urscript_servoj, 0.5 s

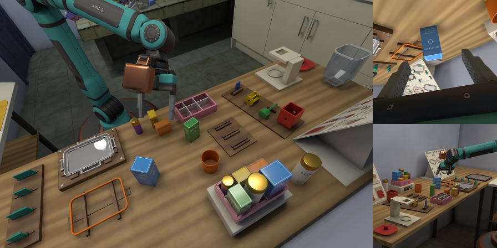R joints -33 -9 114 -44 66 87, 599 177 964, 53 -42 -74, 62 78 0, 85. Camera 1004 114 1361, -61 24 -76, 46 88 -10
servoj([-0.5714, -0.1490, 1.9921, -0.7757, 1.1457, 1.5202])
rq_move(58)

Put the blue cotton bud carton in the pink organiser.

servoj([-0.4949, -0.1156, 2.0273, -0.8358, 1.0869, 1.5804])
